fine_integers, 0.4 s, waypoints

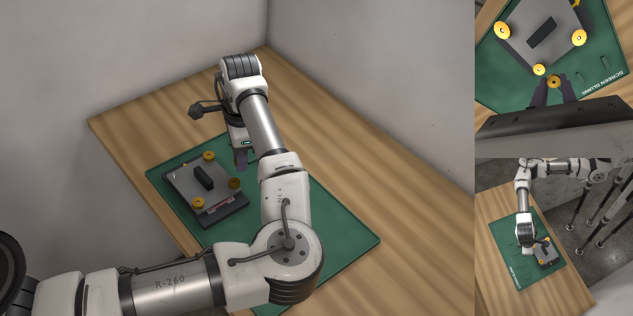R 690 270 85, 1 0 -100, 24 97 0, 25. Base. Camera 399 -345 819, 29 62 -73, 91 -41 1
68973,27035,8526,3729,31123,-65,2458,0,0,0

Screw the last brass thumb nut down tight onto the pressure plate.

62800,29555,8500,-7280,30522,-97,1865,-11,-7,0
